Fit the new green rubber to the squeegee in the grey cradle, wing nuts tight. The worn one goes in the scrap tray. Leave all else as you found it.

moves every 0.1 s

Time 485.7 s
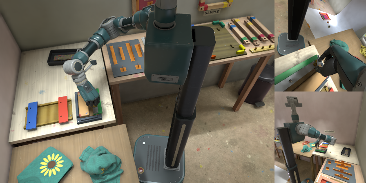C551 R440728424489599509577514438007t515531625i516562625m506544574r490540566l479539560e464671503

R502499500500441501500
R502500500500441500500
R501500500500440500500
R501501500501440501500e480483472
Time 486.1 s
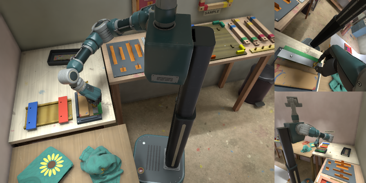C551 R440728424486599497598514515007t515531625i516562625m506544574r490540566l479539560e456667491

R501503500501442501500e479473476
R501511500501455500500
R500518500500472500500
R501517499500499500500
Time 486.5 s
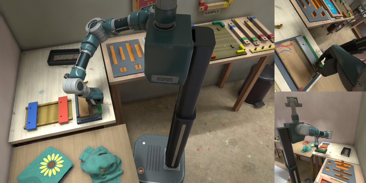C551 R440733424489599491576514564007t515531625i516562625m506544574r490540566l479539560e450661483

R501509499500524500500e505508506
R501502499500545500500e509510515
R501500498500555500500
R501499498500559500500
